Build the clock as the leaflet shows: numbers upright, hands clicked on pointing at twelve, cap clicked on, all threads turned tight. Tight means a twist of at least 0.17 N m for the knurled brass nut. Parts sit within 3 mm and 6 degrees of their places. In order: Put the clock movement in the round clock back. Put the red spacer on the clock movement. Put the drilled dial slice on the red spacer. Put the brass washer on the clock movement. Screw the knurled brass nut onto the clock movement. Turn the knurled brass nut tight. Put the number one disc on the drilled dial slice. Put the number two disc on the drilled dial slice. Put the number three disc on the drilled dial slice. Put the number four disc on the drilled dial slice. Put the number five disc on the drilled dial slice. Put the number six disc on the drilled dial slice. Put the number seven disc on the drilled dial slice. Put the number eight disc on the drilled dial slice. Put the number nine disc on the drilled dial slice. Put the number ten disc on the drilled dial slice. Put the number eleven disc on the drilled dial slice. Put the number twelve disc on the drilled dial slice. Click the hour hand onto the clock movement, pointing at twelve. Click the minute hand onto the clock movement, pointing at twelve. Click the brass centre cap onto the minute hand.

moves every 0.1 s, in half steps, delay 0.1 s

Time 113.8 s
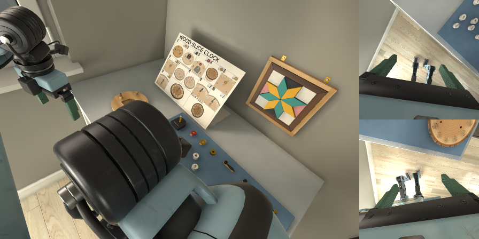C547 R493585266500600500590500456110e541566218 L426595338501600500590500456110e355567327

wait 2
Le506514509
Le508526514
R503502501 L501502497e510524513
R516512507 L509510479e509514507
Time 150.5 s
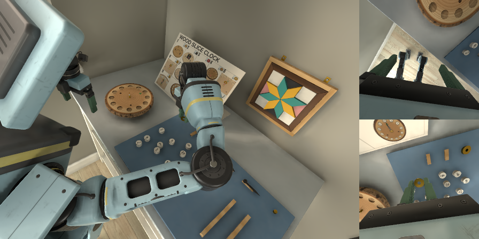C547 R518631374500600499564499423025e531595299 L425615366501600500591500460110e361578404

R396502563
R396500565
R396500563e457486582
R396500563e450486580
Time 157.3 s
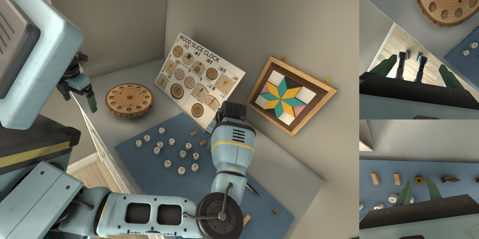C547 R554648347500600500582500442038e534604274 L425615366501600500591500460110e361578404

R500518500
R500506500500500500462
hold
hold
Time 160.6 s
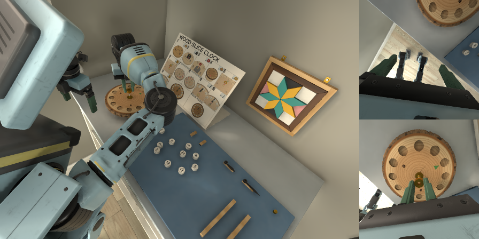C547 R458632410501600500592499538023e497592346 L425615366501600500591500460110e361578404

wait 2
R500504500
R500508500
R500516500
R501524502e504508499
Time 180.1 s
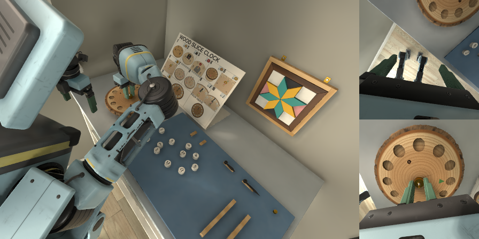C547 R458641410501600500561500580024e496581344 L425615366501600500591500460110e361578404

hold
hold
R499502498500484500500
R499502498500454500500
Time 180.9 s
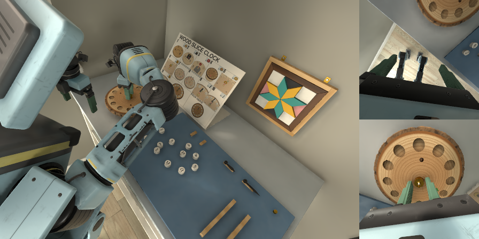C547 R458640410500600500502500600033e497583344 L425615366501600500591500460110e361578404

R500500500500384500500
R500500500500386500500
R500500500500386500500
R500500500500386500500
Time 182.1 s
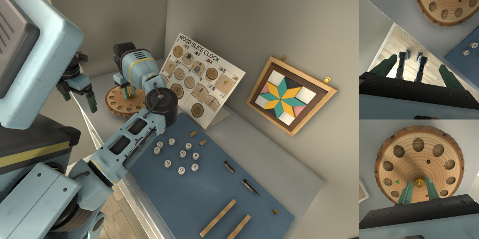C547 R458640411500600500446500416033e499592345 L425615366501600500591500460110e361578404

R500500500500384500500
R500500500500386500500
R500500500500384500500
R500500500500384500500
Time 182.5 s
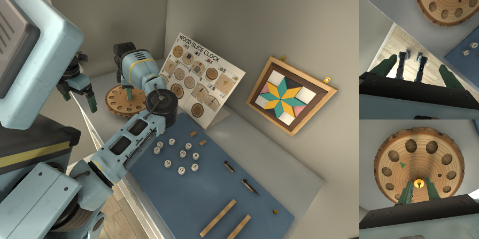C547 R458640411500600500529500404033e499593346 L425615366501600500592500460110e360578404

R499500498500384500500
R500500500500386500500e500502500
R500500500500386500500
R500500500500384500500
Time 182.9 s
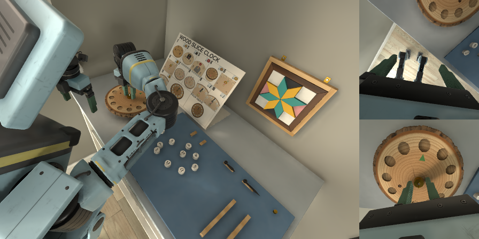C547 R458640410500600500592500460033e499595346 L425615366501600500591500460110e361578404

R500502500500392500500
R500500500500410500500
R500500500500440500500
R500500500500472500500
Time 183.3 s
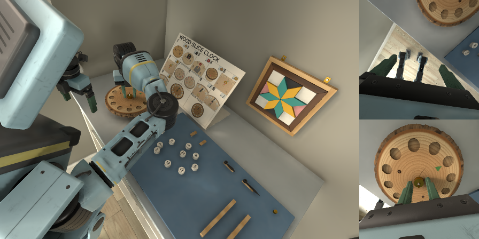C547 R458640410500600500595500532033e499596346 L425615366501600500591500460110e361578404

R500500500500492500467
hold
hold
hold
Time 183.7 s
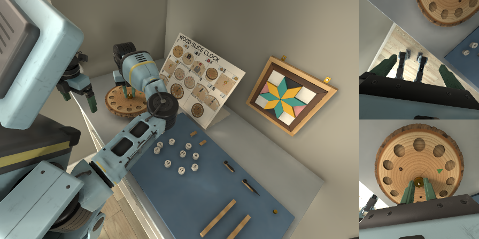C547 R458640410500600500592500539024e499596346 L425615366501600500591500460110e361578404

R500500500500518500500
R500500500500548500500
R500500500500578500500e498490501
R500500500500598500500
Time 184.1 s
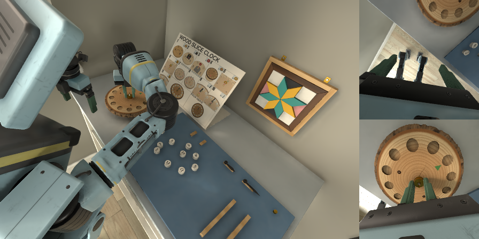C547 R458640410500600500599500516023e499596346 L425615366501600500591500460110e361578404

R500500500500610500500
R500500500500614500500
R500500500500616500500
R501500502500616500500e499488498
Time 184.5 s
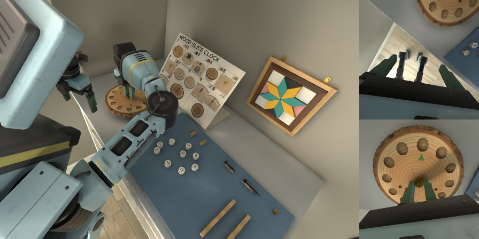C547 R458640410500600500579500438023e499595346 L425615366501600500591500460110e360578404

R501500502500616500500
R500500500500616500500
R500500500500616500500
R500500500500614500500
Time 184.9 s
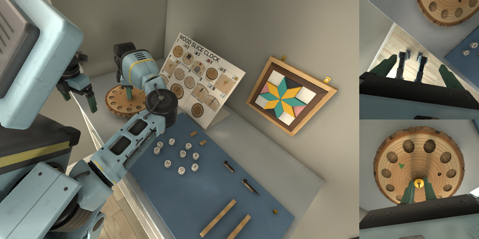C547 R457640410500600500503500400023e499593346 L425615366501600500591500460110e360578404

R500500500500614500500
R500500500500616500500e499486498
R500500500500614500500
R500500500500614500500
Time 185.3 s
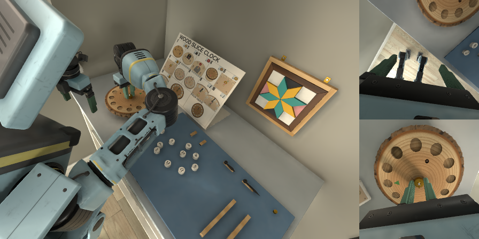C547 R457641410499600500426499433023e499591345 L425616366501600500591500460110e360578404

R500500500500616500500
R500500500500616500500
R500500500500616500500
R500500500500616500500e499486496
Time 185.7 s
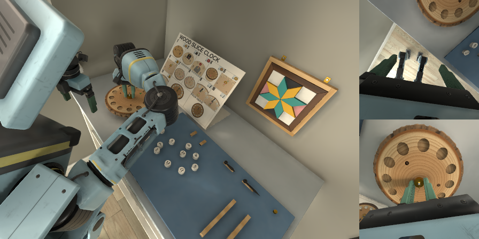C547 R458641410500600501401500512023e499589345 L425615366501600500591500460110e361578404

R500500500500616500500
R500500500500614500500
R500500500498614501500e495484498
R500500500498614501500
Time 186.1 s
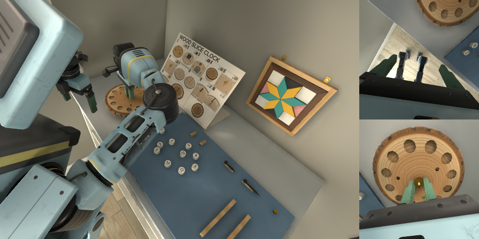C547 R458641410500600501445499583023e498587344 L425616366501600500591500460110e360578404

R500500500500616500500
R500500500500616500500
R500500500500606500500
R501500502500590500500
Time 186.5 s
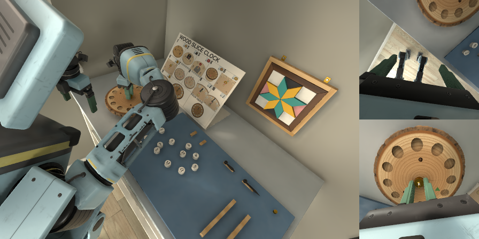C547 R458641410500600500528500596023e497583344 L425615366501600500592500460110e360578404

R501500502500562500500
R500500500500528500500
hold
hold
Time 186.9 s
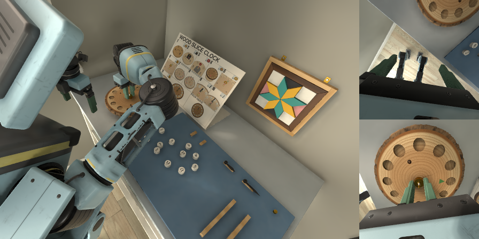C547 R458641410501600500560500580023e496582344 L425615366501600500591500460110e361578404

R501500502500500500500
hold
R500500500500500500510
hold
hold
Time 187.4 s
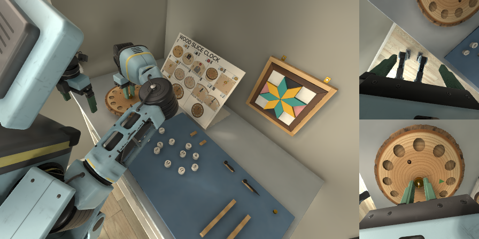C547 R458641410500600500560500580025e496582344 L425615366501600500591500460110e361578404

hold
R500500500500484500500
R500500500500456500500
R500500500500428500500e501504502
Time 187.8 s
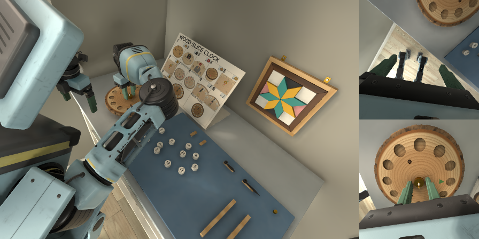C547 R458641410500600500557500582033e497582344 L425615366501600500591500460110e361578404

R500500500500404500500
R500500500502392499500
R500500500502390499500
R500500500500390500500
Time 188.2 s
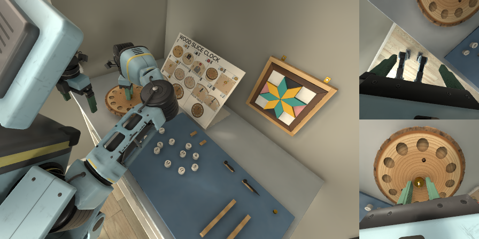C547 R458641410500600500494500600033e497584344 L425615366501600500591500460110e360578404

R500500500500390500500
R500502500500390500500e500508504
R500500500500388500500
R500498500500388500500
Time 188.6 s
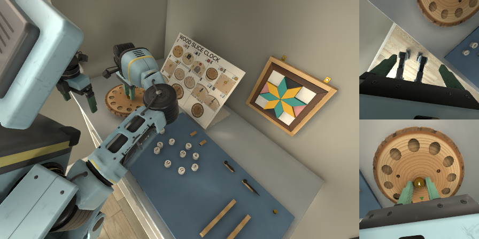C547 R458641410500600500422500563033e498587344 L425616366501600500591500460110e360578404

R500500500500390500500
R500502500500390500500
R500500500502388499500
R500500500502388499500e501504502
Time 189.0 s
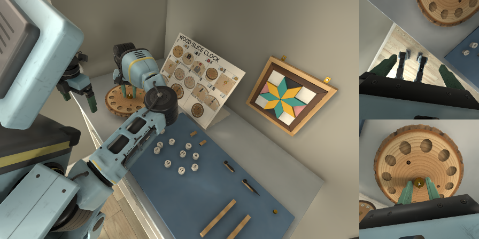C547 R458641410500600500401500485033e499590345 L425615366501600500591500460110e361578404

R500500500500390500500
R500500500500390500500
R500500500500390500500
R500500500500388500500
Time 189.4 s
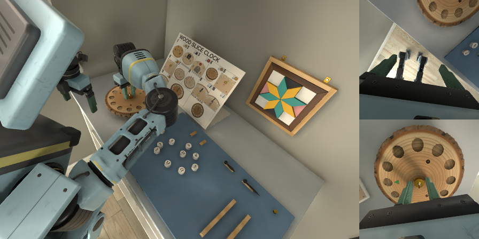C547 R458641410500600500445500416033e499592345 L425615366501600500591500460110e361578404

R500500500500388500500
R500502500500390500500e500502500
R500500500500390500500
R500498500500398500500
